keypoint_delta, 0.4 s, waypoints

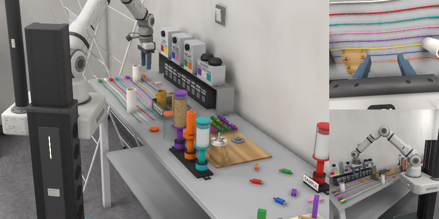R -91 781 2604, 0 100 -1, -39 1 92, 60. Base. Camera 919, 0 36 93, 100 0 0

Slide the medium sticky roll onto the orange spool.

R449504654517501511485500493 B500500500
